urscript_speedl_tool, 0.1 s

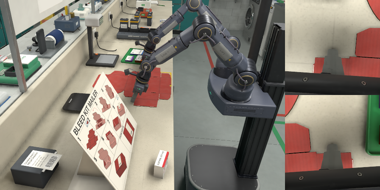R 11 729 1636, -35 94 4, 10 0 100, 0. L -31 729 1209, -34 94 4, 10 0 99, 0. Base. Camera 744, 1 50 87, 100 -3 0

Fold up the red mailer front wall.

speedl(in_tool([-0.112, -0.002, -0.042, 0.00, 0.00, 0.00]), a=5) # right
rq_move(255) # right
speedl(in_tool([-0.124, 0.007, -0.047, 0.00, 0.00, 0.00]), a=5) # left
rq_move(255) # left
set_base([0.000, 0.000, 0.00])
